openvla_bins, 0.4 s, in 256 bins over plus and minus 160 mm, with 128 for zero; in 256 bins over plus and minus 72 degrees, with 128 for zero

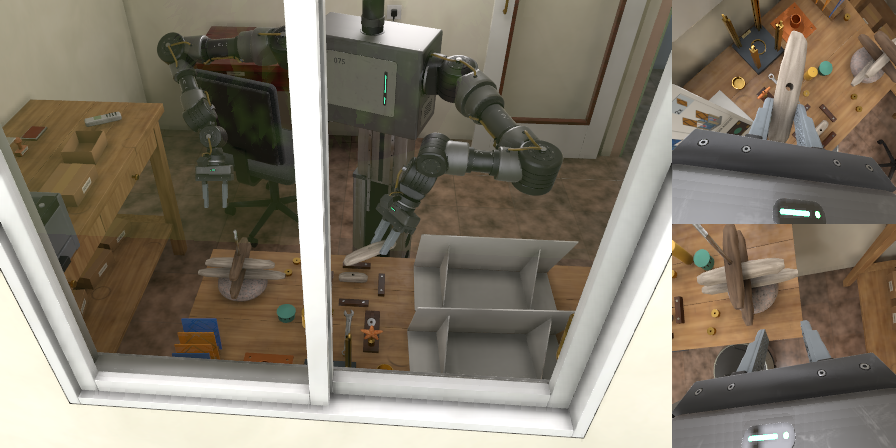R -378 -63 1852, 1 99 11, -100 1 0, 46. L 114 55 1513, -44 83 35, -50 -55 67, 30. Base. Camera 1323, -1 -77 -64

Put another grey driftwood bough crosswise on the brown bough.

128 128 128 128 128 128 107 61 113 159 128 137 135 0 128 128 128
